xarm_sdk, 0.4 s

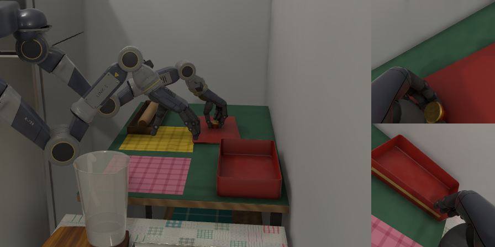R 577 -51 146, 0 0 -100, 100 0 0, 96, tips 15 -12 123, 21 106 124, 4 106 125, -13 107 122, -28 104 102. L 677 381 25, 0 0 -100, -95 -30 0, 17, tips 15 -26 124, 21 -60 126, 4 -56 125, -12 -52 122, -28 -55 109. Base. Camera 724 -1260 590, -9 94 -32, 100 10 0
right.set_servo_cartesian([576.6, -51.1, 145.7, -179.9, 0.2, 90.0])
right.set_gripper_position(850)
right.move_thumb(14.9, -12.0, 123.1)
right.move_index(21.1, 105.6, 124.2)
right.move_middle(3.9, 106.3, 125.3)
right.move_ring(-12.6, 106.7, 121.6)
right.move_little(-28.2, 104.4, 102.2)
left.set_servo_cartesian([676.9, 381.4, 25.4, -180.0, -0.1, -72.5])
left.set_gripper_position(152)
left.move_thumb(15.1, -25.8, 124.5)
left.move_index(21.2, -59.6, 125.9)
left.move_middle(4.0, -56.4, 125.4)
left.move_ring(-12.4, -52.2, 121.9)
left.move_little(-27.8, -54.6, 109.3)
base.move(0.0, 0.0, 0.0)

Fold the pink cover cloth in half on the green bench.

right.set_servo_cartesian([576.7, -51.0, 145.6, -180.0, 0.1, 90.0])
left.set_servo_cartesian([677.7, 381.4, 31.1, -180.0, -0.1, -72.7])
left.set_gripper_position(14)
left.move_thumb(15.6, -35.2, 122.4)
left.move_index(21.2, -53.5, 123.8)
left.move_middle(4.0, -53.2, 124.3)
left.move_ring(-12.4, -52.3, 121.9)
left.move_little(-27.8, -54.7, 109.3)
base.move(-0.1, 0.0, 0.0)
